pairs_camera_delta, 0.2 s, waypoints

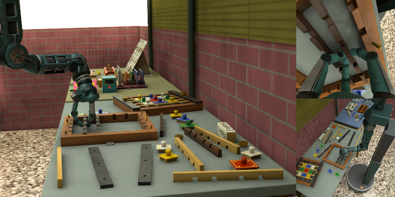R -239 98 1662, 0 98 19, -63 -15 76, 6, tips 0 -6 152, 18 11 152, -6 3 151. Base. Camera 438, -3 -98 -19

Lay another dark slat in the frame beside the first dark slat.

position x=+0 y=+5 z=+1 rotation rx=-0.1 ry=+0.0 rz=-0.1 grip=-6 thumb thumb_x=+0 thumb_y=+15 thumb_z=-9 index index_x=-19 index_y=-11 index_z=-10 middle middle_x=+18 middle_y=-10 middle_z=-13 | base forward=+0 left=+0 turn_left=+0.0
